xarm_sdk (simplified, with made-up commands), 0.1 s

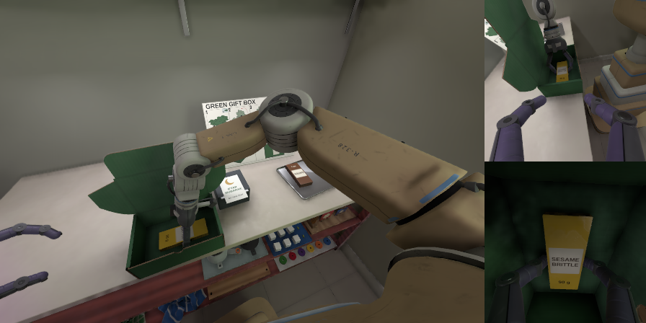R 406 21 819, 2 26 -97, -100 9 0, 50, tips 0 -34 146, 0 33 146. L 386 260 975, 2 -83 -56, -98 10 -17, 60, tips 0 39 147, 0 -38 146. Base. Head -26 40. Camera 103 -35 1321, 69 -34 -64, -44 -90 0
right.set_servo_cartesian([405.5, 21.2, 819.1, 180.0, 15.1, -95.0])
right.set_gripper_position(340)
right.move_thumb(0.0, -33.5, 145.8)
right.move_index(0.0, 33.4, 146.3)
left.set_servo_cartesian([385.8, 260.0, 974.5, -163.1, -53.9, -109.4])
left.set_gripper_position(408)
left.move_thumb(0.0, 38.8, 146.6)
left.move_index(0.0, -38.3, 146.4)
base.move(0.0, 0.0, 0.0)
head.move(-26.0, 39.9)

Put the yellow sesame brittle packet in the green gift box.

right.set_servo_cartesian([405.6, 21.0, 819.0, 180.2, 15.0, -95.0])
right.set_gripper_position(264)
right.move_thumb(0.0, -32.1, 145.4)
right.move_index(0.0, 30.4, 145.8)
left.set_servo_cartesian([385.9, 259.8, 974.6, -163.1, -53.9, -109.4])
left.set_gripper_position(409)
left.move_thumb(0.0, 38.5, 145.9)
left.move_index(0.0, -38.9, 147.2)
base.move(0.1, -0.2, 0.0)
